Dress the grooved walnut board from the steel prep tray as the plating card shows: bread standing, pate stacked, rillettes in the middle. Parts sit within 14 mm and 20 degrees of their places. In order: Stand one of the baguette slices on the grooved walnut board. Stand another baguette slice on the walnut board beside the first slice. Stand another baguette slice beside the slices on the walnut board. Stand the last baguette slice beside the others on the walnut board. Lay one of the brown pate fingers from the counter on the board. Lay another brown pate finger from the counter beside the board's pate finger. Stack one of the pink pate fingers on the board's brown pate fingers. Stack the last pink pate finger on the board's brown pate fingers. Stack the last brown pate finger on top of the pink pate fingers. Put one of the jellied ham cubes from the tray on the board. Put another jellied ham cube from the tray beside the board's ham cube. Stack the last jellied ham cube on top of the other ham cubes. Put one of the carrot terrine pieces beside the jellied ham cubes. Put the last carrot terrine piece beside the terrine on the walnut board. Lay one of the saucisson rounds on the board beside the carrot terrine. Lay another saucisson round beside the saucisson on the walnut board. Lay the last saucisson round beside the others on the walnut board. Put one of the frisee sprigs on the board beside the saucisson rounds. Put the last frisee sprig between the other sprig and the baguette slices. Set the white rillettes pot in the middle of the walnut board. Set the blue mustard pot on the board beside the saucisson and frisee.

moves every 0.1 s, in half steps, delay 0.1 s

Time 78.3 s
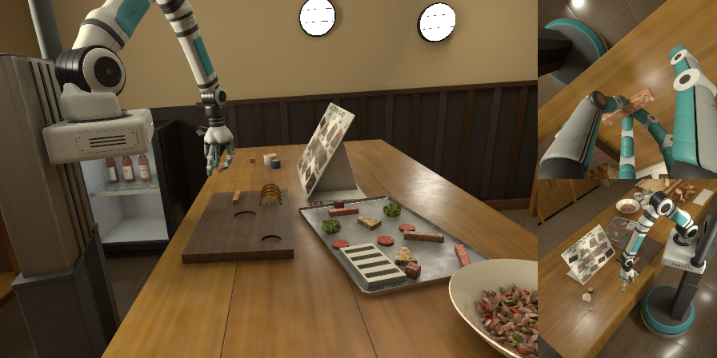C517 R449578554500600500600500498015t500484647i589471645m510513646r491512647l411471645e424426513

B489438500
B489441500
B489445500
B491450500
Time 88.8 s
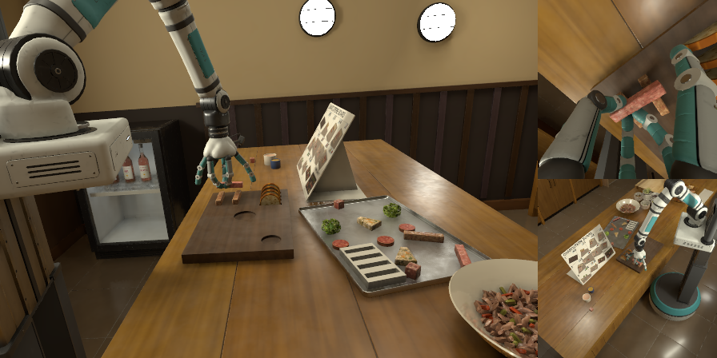C517 R457579506500600500497500400015t500484646i590471645m509512646r491513646l411471645e431430459

R500510497
R500504497m501501500r499501500
Rt500499500
Rt500497500m502502500r498502500
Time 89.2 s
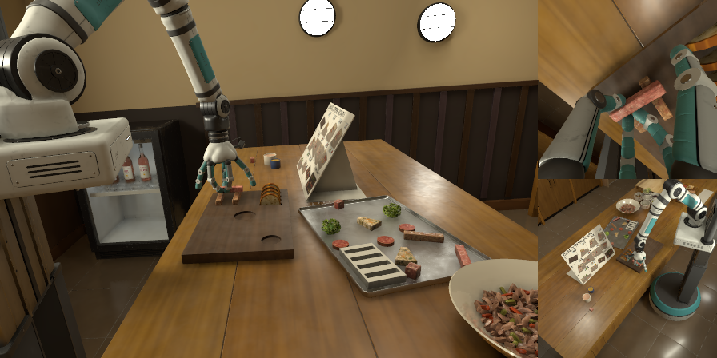C517 R457582506500600499496499400018t500482647i590471645m509514646r491514646l411471645e432431461

Rt500496500m502502500r498502500
Rt500498500i505498497m502503500r498502500l494498497
R500494497t500499500i513496492m502502500r498502500l488496493
R500478497i516495490m502502500l487496492
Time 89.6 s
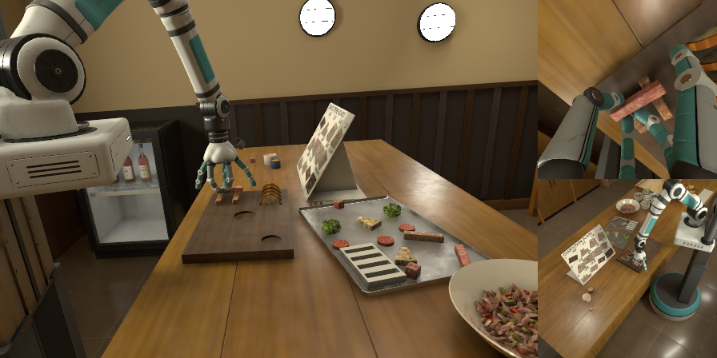C517 R457582506500600500496500400024t500479647i590471644m511516646r489516646l410471644e432431461

R503462492500498500500i515495490r499501501l487496492
R526454477500492500500i511496492r499501501l490497493
R552456458500486497500t500499500i507498494l492497494
R571468445500480497500i504499496l494498495
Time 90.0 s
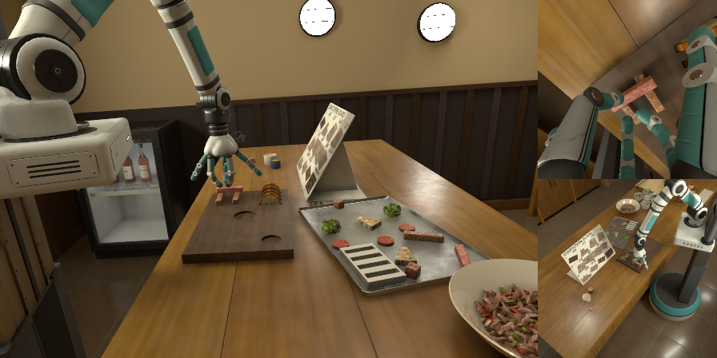C517 R460575504500600499499499400027t500479647i609465633m513518646r488518647l393466635e431427456

R577482439498478499500
R580490439498478499500i502499498l498499498
R581494437498478496500t500499500i502499498m501501500r499501500
R581496435498476496500
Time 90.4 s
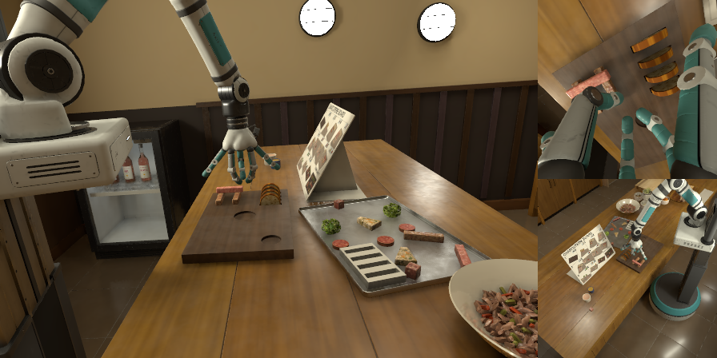C517 R477571492501600499515499401028t500478647i609465633m513518646r487518647l387464630e438424448

R581496435498476496500i504499496
R582498436498478496500
R584498437498478496500
R584498437498476496500
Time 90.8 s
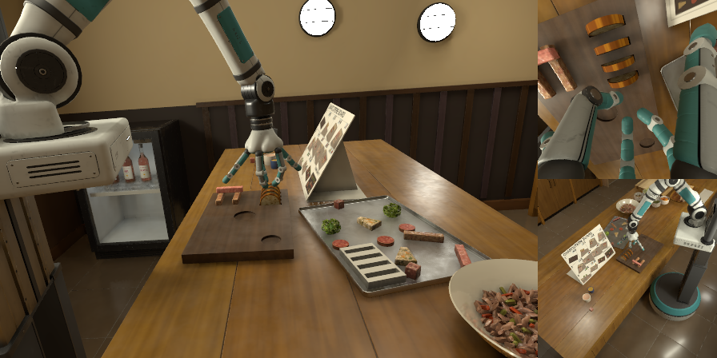C517 R495570478504600499532498405030t500477647i609465633m514519646r487519647l387463629e446425441

R581498437498476496500
R579498436498478496500
R582498436497478498500t500499500m500501500r499501500
R582498436495476497500
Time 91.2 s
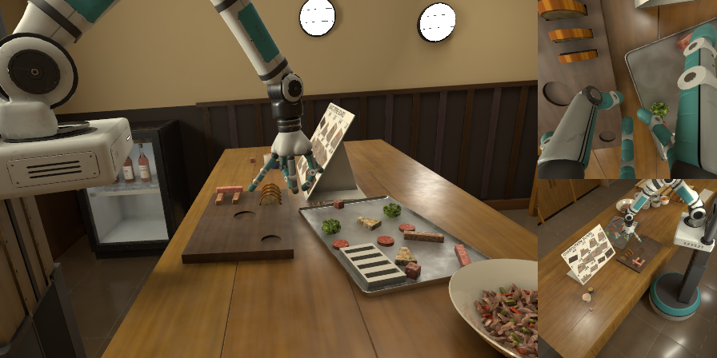C517 R514570465506600499549496413030t500477647i609465633m514519646r487519647l387463629e454428434

R582498436496476495500
R582498436498478496500
R582498436497478498500m501500500
R582498436497478498500
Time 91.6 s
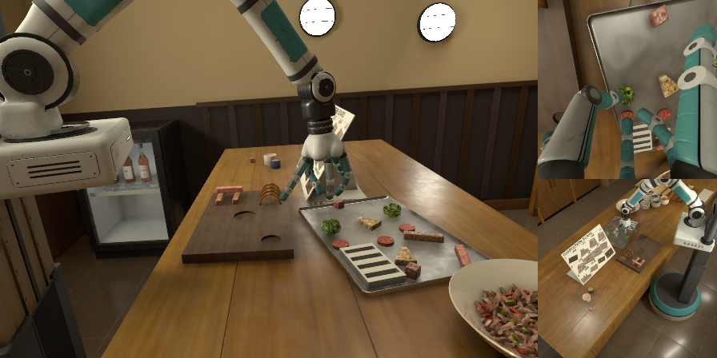C517 R533570451508600498564493423032t500476647i609465633m514520646r486519647l387463629e462433427

R581498437498478496500
R581498437498478496500
R582498436495476497500t500499500m500501500r500501500
R582498436495476497500
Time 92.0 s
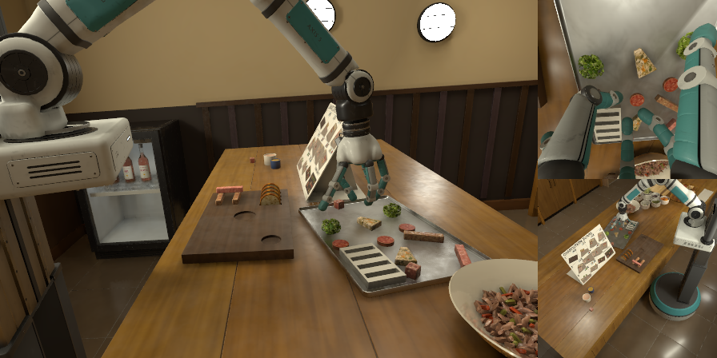C517 R551570438510599497576491435032t500476647i609465633m514519646r486520647l387463629e470440421

R581498437497478498500
R578500438497480498500
R574502440496478495500r499500500
R571504445496480495500
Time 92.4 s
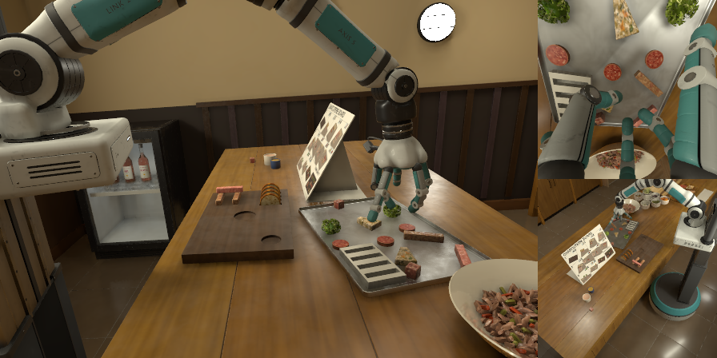C517 R570571424512599496586488450034t500475647i609465633m514520646r486520647l387463629e478451414

R569506448497482498500
R565510450497482498500
R557516454497484498500
R540522467497488498500
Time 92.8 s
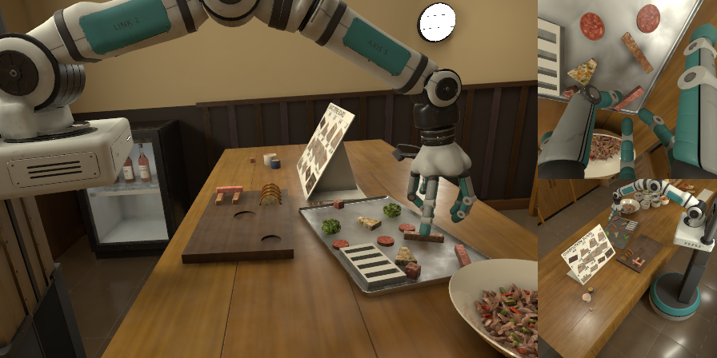C517 R585572412514599496592486464034t500475647i609465633m514520646r485520647l387463629e485466409

R523524482500492497500
R509514491
hold
R498498499498500499500
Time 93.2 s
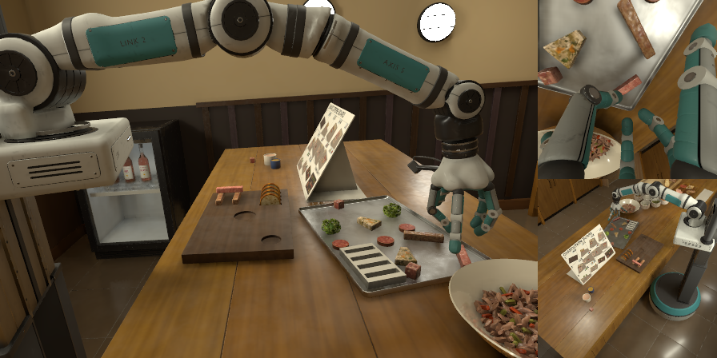C517 R592577408515599496594485470034t500475647i609465633m514520646r485520647l387463629e487477406

hold
R497498500
hold
hold
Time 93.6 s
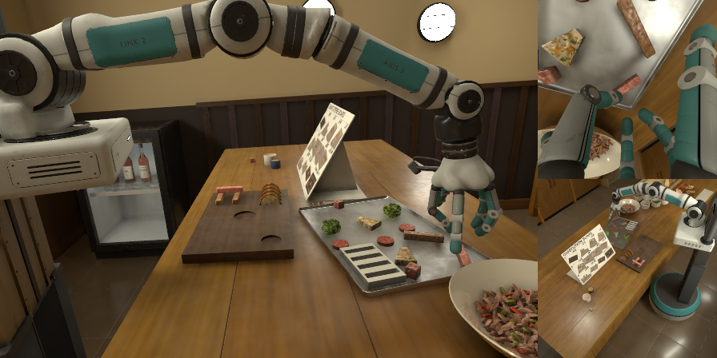C517 R592577407515599495594484470034t500475647i609465633m514520646r485520647l387463629e487477406

hold
R497498500
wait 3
R498518499
R500538497
